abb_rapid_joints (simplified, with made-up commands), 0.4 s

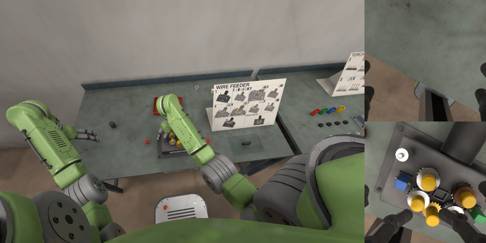R joints -27 -11 61 56 131 133 -138, 460 -3 128, 1 0 -100, 44 -90 0, 126, tips 18 -75 147, 18 72 147, -18 24 147, -18 -24 146. L joints 34 -19 81 51 120 148 -155, 418 424 205, 0 0 -100, 49 -87 0, 126, tips 18 74 147, 18 -74 147, -18 -74 147, -18 74 147. Torso joints 843. Base. Head -8 58. Camera 101 -8 825, 52 -8 -85, -14 -99 0
T_ROB_R: MoveAbsJ [-27.0,-11.3,61.3,55.5,131.3,132.7,-137.6], v10, fine, tool0;
T_ROB_R: g_MoveTo 126.1;
T_ROB_R: Set_thumb [18.3,-75.1,146.5];
T_ROB_R: Set_index [18.4,71.8,146.7];
T_ROB_R: Set_middle [-18.4,24.5,146.8];
T_ROB_R: Set_ring [-18.4,-24.4,146.3];
T_ROB_L: MoveAbsJ [33.7,-19.4,81.3,50.8,119.9,147.9,-154.6], v10, fine, tool0;
T_ROB_L: g_MoveTo 126.1;
T_ROB_L: Set_thumb [18.4,74.0,146.6];
T_ROB_L: Set_index [18.4,-74.1,146.5];
T_ROB_L: Set_middle [-18.4,-74.1,146.5];
T_ROB_L: Set_ring [-18.4,74.1,146.5];
Set_torso [842.8];
Set_base [0.0,0.0,0.0];
Set_head [-8.1,58.0];

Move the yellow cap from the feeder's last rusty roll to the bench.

T_ROB_R: MoveAbsJ [-20.1,-8.7,60.0,54.3,130.2,134.0,-131.9], v150, fine, tool0;
T_ROB_R: Set_thumb [18.3,-75.0,146.6];
T_ROB_R: Set_index [18.4,72.1,146.6];
T_ROB_R: Set_middle [-18.4,24.4,146.9];
T_ROB_R: Set_ring [-18.4,-24.6,145.9];
Set_base [-0.1,-0.1,0.0];
Set_head [-8.2,57.8];
